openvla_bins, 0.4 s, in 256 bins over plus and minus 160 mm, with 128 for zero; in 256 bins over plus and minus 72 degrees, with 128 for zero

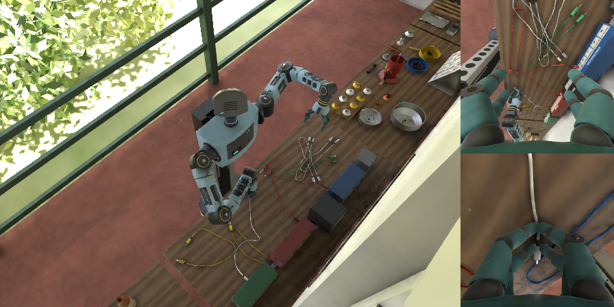R 116 237 1944, 5 57 82, -100 -4 9, 0, tips 18 -5 132, 19 8 132, -19 11 130, -19 -10 130. L 473 -170 1802, -11 70 71, 82 46 -33, 88, tips 19 52 131, 19 -52 131, -19 -52 131, -19 52 131. Base. Camera 2594, -5 -53 -85

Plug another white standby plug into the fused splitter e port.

127 141 119 128 128 128 0 128 128 128 128 128 128 128 128 128 128 128 128 128 128 128 128 128 128 201 128 128 128 128 128 128 128 128 128 128 128 128 128 128 128
